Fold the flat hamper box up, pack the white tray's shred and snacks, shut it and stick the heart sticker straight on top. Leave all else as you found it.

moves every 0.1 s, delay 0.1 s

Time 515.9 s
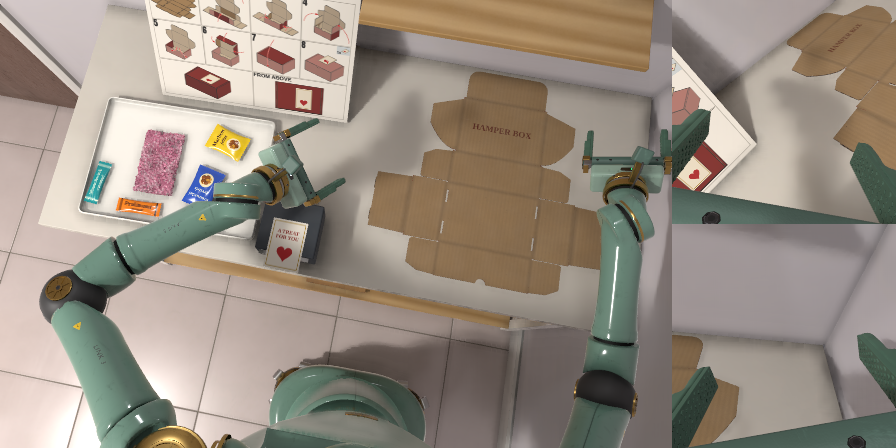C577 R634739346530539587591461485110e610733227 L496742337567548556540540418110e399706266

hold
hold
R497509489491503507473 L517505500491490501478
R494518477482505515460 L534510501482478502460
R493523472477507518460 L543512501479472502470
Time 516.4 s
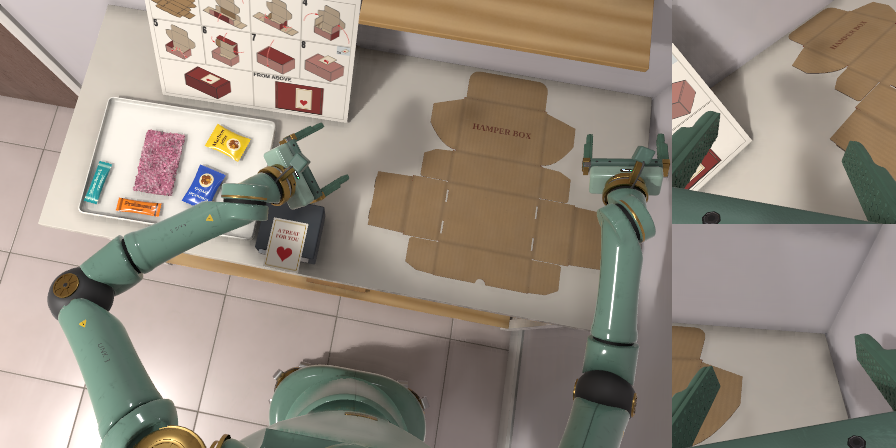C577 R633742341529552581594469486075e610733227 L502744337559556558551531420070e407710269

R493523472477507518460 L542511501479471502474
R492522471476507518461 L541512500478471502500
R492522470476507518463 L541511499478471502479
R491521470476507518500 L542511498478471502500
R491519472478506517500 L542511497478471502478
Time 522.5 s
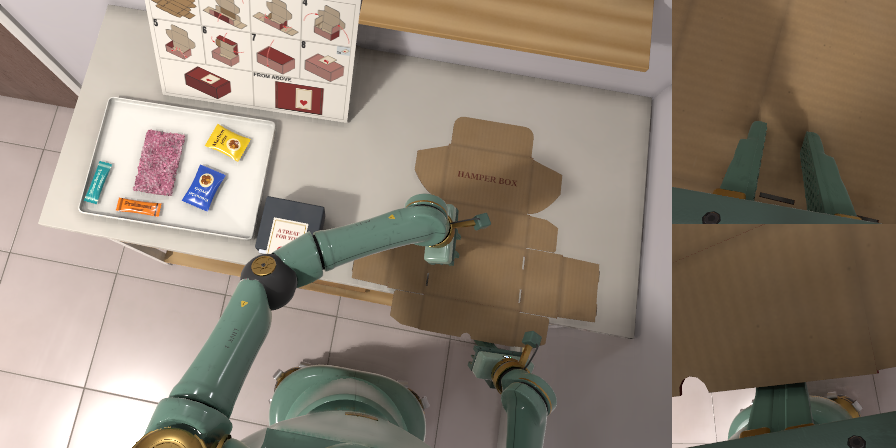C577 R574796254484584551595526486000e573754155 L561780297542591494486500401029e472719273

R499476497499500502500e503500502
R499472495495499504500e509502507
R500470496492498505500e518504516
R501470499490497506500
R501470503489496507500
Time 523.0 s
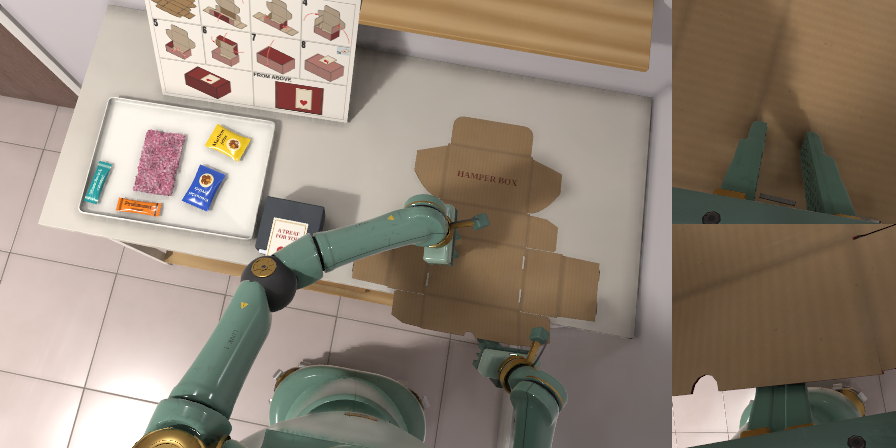C577 R574784253478586545594531486000e580755160 L561780297542591494486500401028e472719273

R502472508488496507500
R503473512488496507500
R504475517489496505500 L499507499500501501500
R505478521490496502500
R505483524491496501500
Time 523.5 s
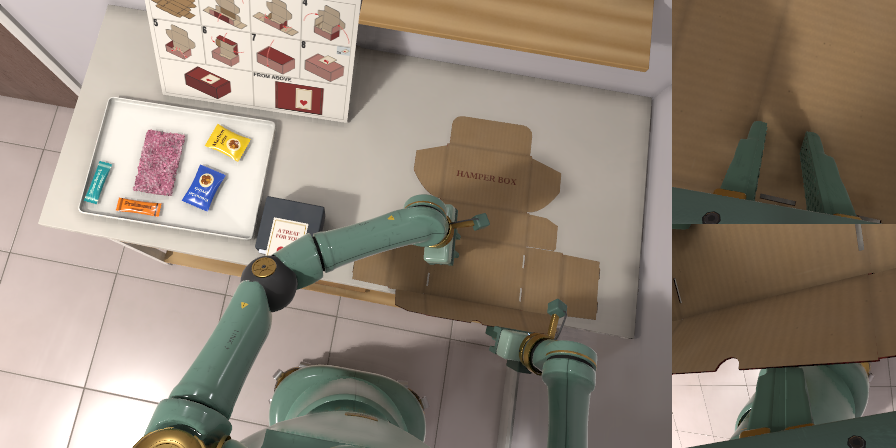C577 R574770258466590526592538487000e604751182 L561780298542591494486500401028e472719273

R506487526491497501500
R506493528494498501500e511489538
R506499530e497498530
R505507529e488504524
R505513527e485507519
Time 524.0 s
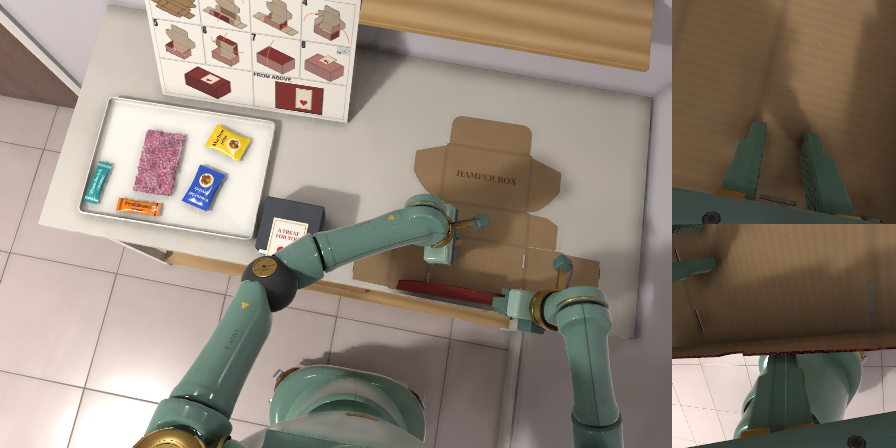C577 R576767272464592515592538487000e609747200 L561780298542590494485500401028e472719273

R504518524e481509514
R504521520e480509510
R502516512
R502509505
R500496496 L501507500
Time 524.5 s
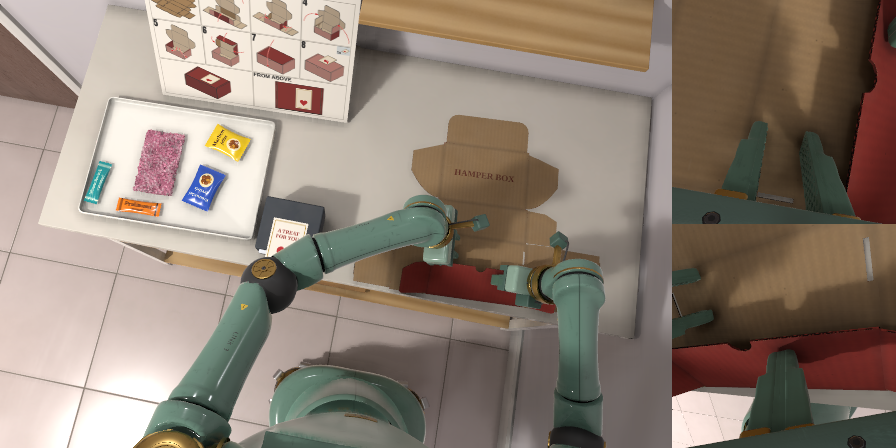C577 R578773281464592516592538487000e603749205 L561780297542591494485500401027e472719273

R500483489500501500514
R501474483501501501507
R505471482501501503506e523488489 L499503500500500500507
R513469489501500508500e521487491 L495484498
R519467498502500513511e520485495 L490463495500500500509
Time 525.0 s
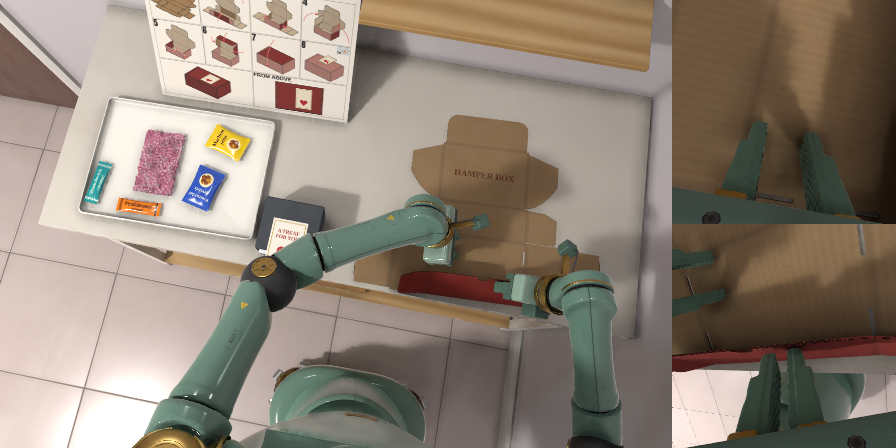C577 R579762275462591517590541486017e613744201 L560780297542591493485499401034e470718274

R520465508501500516500e518482505 L488450490501500500500
R516467516500500516509e514482515 L488456484501500501503
R512470525498499516500e510481526 L489468477502500502500
R509472531497499516509e506481533 L490480469503500503500
R507472533497498516500e503480536 L491489461504500503500
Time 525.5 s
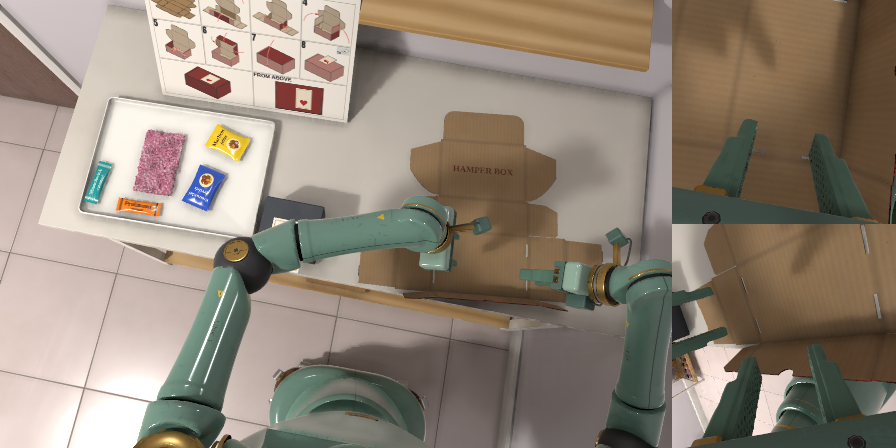C577 R588746283438577516576564487047e620734211 L555760289540591496485503401042e460710280

R506473533497498516508e500479537 L492494458504500503504
R506473533497499516500e497477537 L493497456504500504500
R505475531497499514500e495476535 L493498459504500504500
R503484520499499509500 L495498473503500502500
hold
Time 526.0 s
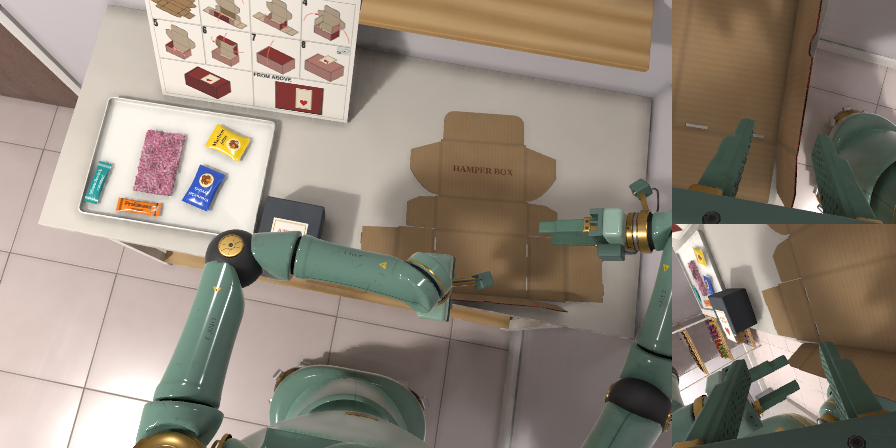C577 R591731300418557509555582485054e619723228 L551757269536593505486511402046e460707281

R499500500500501500500
hold
hold
L505509501503499500495
L511519503507498500489
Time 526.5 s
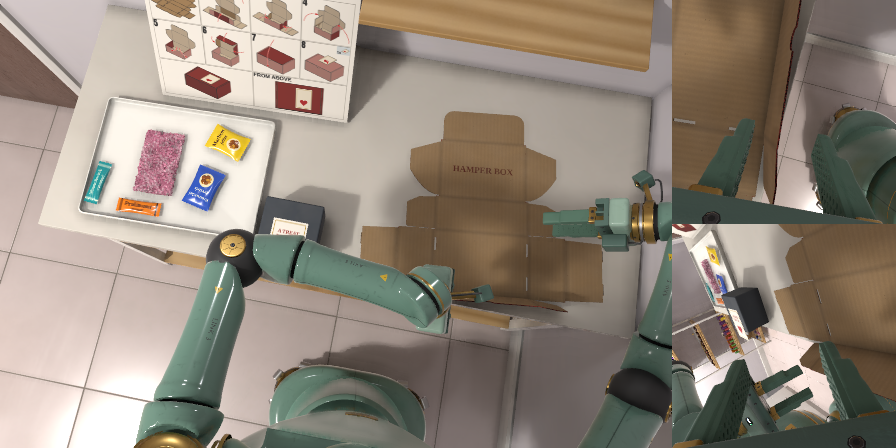C577 R591731300418557510555582485054e618723228 L551757269535593505486511402046e461708281

L514525505508497499500
L514525505508497499495
L512525505509497499500
R500500499 L512523504509497499500
L508514502
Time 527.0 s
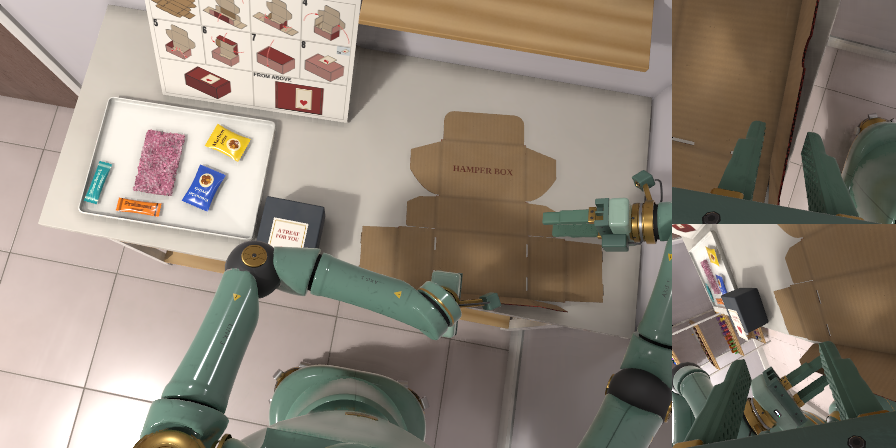C577 R591731300418557510555582485054e618723228 L559771271536591522491526404030e468715276

L503505501502499499500
hold
L499500499500500500485
L500499499500500500500
L500499500
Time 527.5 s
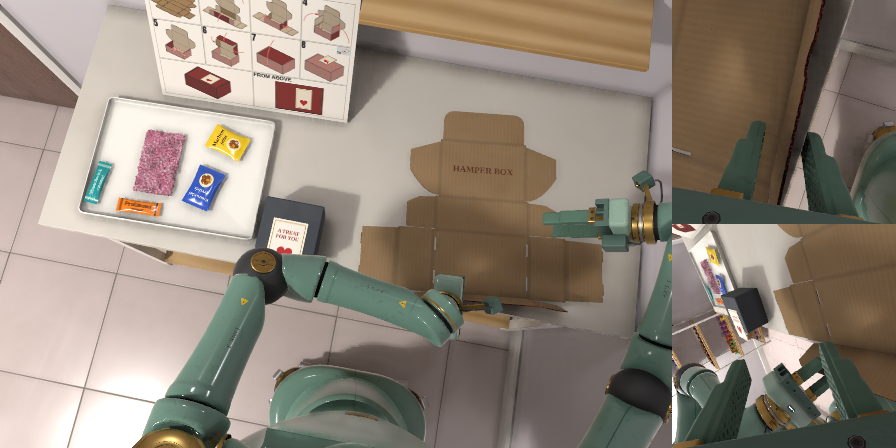C577 R591731300418557510555582485054e618723228 L559773271536590523492528404015e469716276

hold
L499500500500500500485
hold
L499499498500500499500
L496495494498501494500
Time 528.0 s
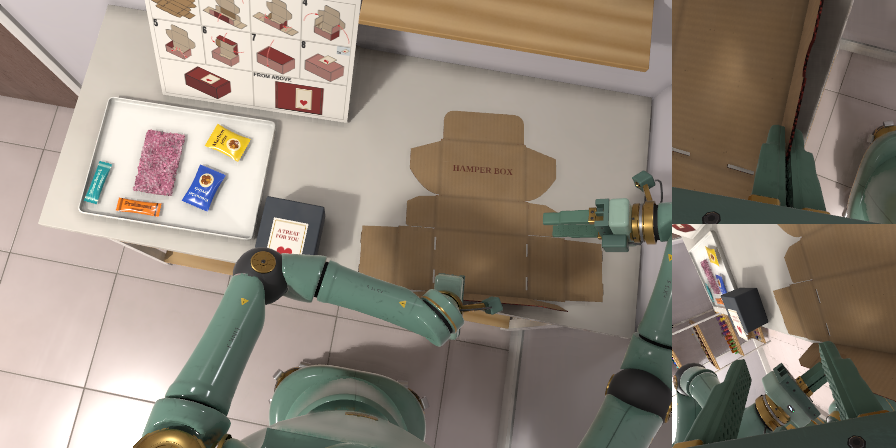C577 R591731300418557510555582485054e618723228 L559773272536590523492528404002e469716276

L492490490496503489500
L488487489495504487500
L487486488494504486500
R500500499 L485486488494504486500
L482487489494504487500
